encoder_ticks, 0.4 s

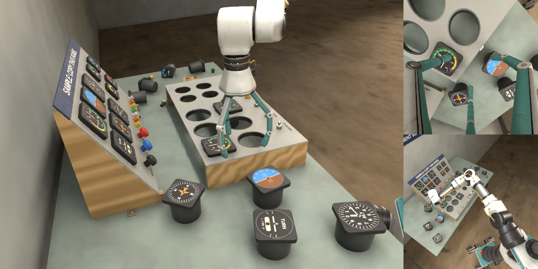R joints 29 90 -55 95 88 -64 -35, 381 -659 935, 1 1 -100, 76 65 2, 109, tips 0 -61 199, 53 31 199, -53 30 199. Torso joints 509. Base. Camera 1049 -498 1392, -79 -31 -53, -32 94 -8
2383,3073,1421,3128,3048,1324,1650,109,0,-61,199,53,31,199,-53,30,199,509,0,0,2048

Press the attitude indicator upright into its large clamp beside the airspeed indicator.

2392,3042,1436,3177,2999,1289,2022,115,0,-64,199,55,32,199,-54,31,199,509,0,0,2048
